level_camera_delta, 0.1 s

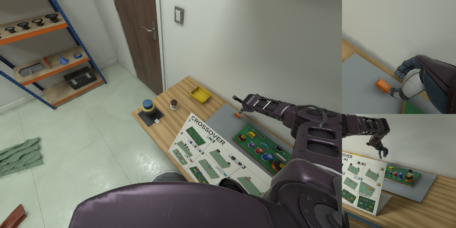R 461 615 414, 0 100 0, 82 0 57, 29, tips 13 18 104, 20 60 105, 5 60 105, -8 34 55, -18 33 50. Base. Camera 694, 0 84 54, 100 0 0

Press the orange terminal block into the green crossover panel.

R500499499500500500501t500500500i501500500m500501500r500500500l500500500 B500500500
